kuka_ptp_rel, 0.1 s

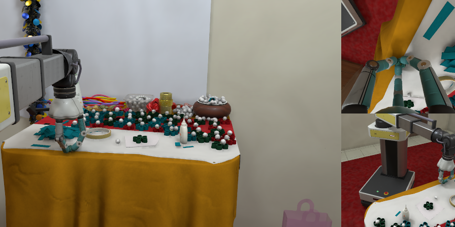R joints -52 131 160 0 -90 15, 504 574 786, 1 -1 -100, 80 60 0, 11, tips 0 -12 146, 12 7 147, -12 8 146. Torso joints 548. Camera 112 -353 1142, 62 74 -25, 77 -64 2

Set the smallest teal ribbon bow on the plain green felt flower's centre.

GRIP(0.0)
SET_torso({t1 9.8})
